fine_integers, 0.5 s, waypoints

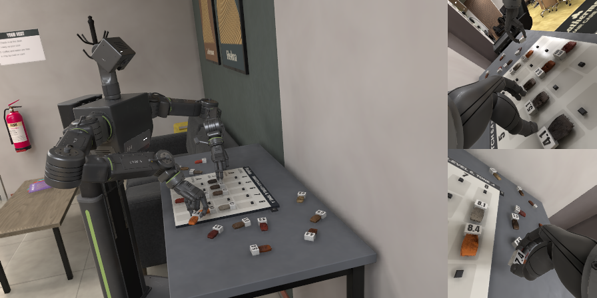R 456 -230 50, 0 0 -100, 100 -3 0, 23, tips 12 20 104, 20 55 106, 5 55 105, -8 36 47, -18 36 43. L 420 83 51, 1 0 -100, -47 88 -1, 52, tips 12 -7 105, 20 -72 106, 5 -71 105, -8 -34 55, -18 -33 50. Base. Camera 930 -1168 602, -34 89 -31, 94 32 -11
45646,-22968,5033,22546,21852,-10,2252,1235,1960,10430,1993,5450,10558,491,5495,10528,-811,3581,4685,-1814,3552,4274,42026,8252,5079,-7543,30399,-101,5195,1234,-698,10461,1985,-7176,10569,542,-7130,10537,-832,-3392,5530,-1804,-3274,4997,0,0,0

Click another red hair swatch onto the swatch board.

44322,-13397,5059,28313,13631,-2,751,1495,4346,9671,1816,4127,10140,455,4399,10102,-824,3536,4707,-1770,3513,4317,30661,26270,4936,-6505,30744,19,5192,1231,-730,10461,1978,-7151,10567,540,-7112,10540,-836,-3391,5506,-1786,-3277,5008,0,-10,0
